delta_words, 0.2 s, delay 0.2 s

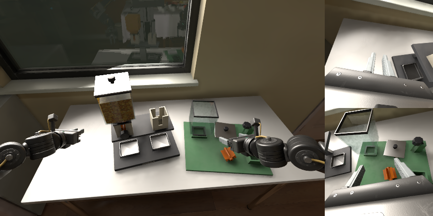R 304 573 412, -15 66 73, 98 0 20, 84. L -391 585 459, 7 62 78, 100 0 -9, 20. Base. Camera 756, 0 69 72, 100 0 0

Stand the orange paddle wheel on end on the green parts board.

R right 33 down 85 near 37 tipaway 0 L right 0 open 1 B500500500
